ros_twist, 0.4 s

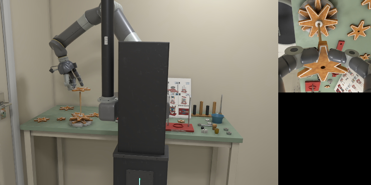R 345 475 226, 13 -24 -96, 99 10 11, 13, tips 0 -22 158, 30 94 177, 0 15 161, -30 93 177. Base. Camera -1032 -82 491, 98 10 -19, 11 -99 2

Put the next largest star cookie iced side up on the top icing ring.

twist: {linear: {x: -0.001, y: -0.001, z: -0.042}, angular: {x: 0.00, y: 0.00, z: 0.00}}
gripper: {position: 0.000}
thumb: {thumb_x: 0.000, thumb_y: 0.000, thumb_z: 0.000}
index: {index_x: 0.000, index_y: 0.000, index_z: 0.000}
middle: {middle_x: 0.000, middle_y: 0.000, middle_z: 0.000}
ring: {ring_x: 0.000, ring_y: 0.000, ring_z: 0.000}
cmd_vel: {linear: {x: 0.000, y: 0.000}, angular: {z: 0.000}}
